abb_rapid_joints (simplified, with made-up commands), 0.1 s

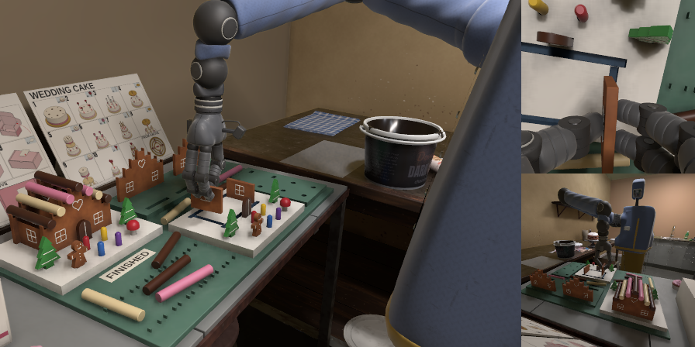R joints 107 27 -109 113 -71 10 70, 676 -43 105, -1 5 -100, -27 96 5, 5, tips 0 -14 176, 15 13 177, -15 14 177. Torso joints 621. Camera 13 620 503, 57 -74 -36, -78 -62 4
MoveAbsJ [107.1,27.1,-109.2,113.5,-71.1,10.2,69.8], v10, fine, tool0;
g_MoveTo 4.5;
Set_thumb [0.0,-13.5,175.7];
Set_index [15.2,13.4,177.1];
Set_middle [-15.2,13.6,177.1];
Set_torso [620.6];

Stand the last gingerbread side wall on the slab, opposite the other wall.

MoveAbsJ [106.1,26.8,-108.6,114.2,-71.2,9.4,75.8], v100, fine, tool0;
g_MoveTo 0.0;
Set_thumb [0.0,-1.9,170.6];
Set_index [15.2,5.1,173.8];
Set_middle [-15.2,5.8,174.1];
